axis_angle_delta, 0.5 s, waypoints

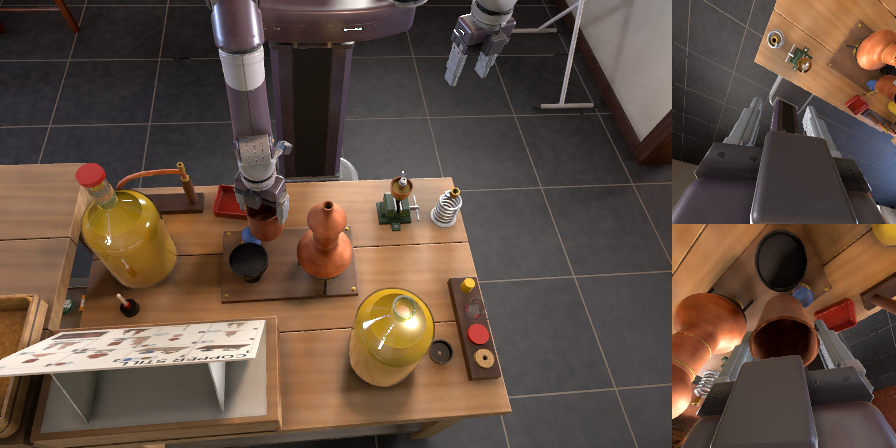R 466 -144 914, -2 0 -100, -45 -89 1, 83. L 333 276 1178, 0 -1 -100, 31 -95 0, 61. Base. Camera 1039 -84 1813, -50 9 -86, 9 99 6

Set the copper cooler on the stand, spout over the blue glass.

right position: 5.9 -3.9 0.1; rotation: 0.02 -0.02 1.00 20.0; gripper: 7.5
left position: 0.0 0.0 0.0
base: 0.0 0.0 0.0
